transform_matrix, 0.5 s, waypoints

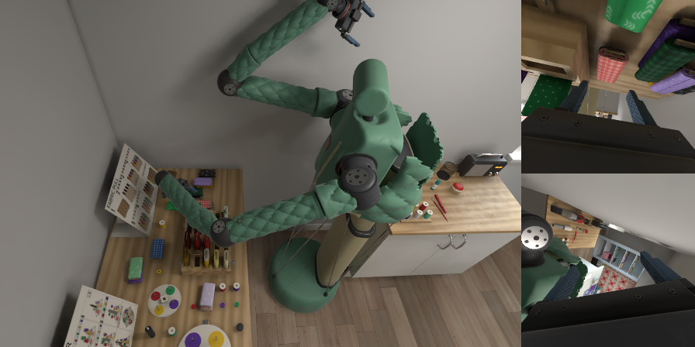R 114 -291 965, -82 -23 -52, -30 -60 74, 110. L 772 1 100, -66 -10 -74, 15 -99 0, 70. Base. Camera 485 950 1462, -3 -65 -76, -99 -7 10
right matrix: 0.480 -0.302 -0.824 0.114 -0.766 -0.603 -0.225 -0.291 -0.429 0.739 -0.520 0.965; gripper: 0.110
left matrix: 0.732 0.150 -0.664 0.772 0.110 -0.989 -0.102 0.001 -0.672 0.002 -0.741 0.100; gripper: 0.070
base: 0.000 0.000 0.000

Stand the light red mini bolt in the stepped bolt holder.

right matrix: 0.480 -0.302 -0.824 0.113 -0.766 -0.602 -0.226 -0.290 -0.428 0.739 -0.520 0.965
left matrix: 0.729 0.172 -0.663 0.772 0.127 -0.985 -0.115 0.005 -0.673 0.000 -0.740 0.042
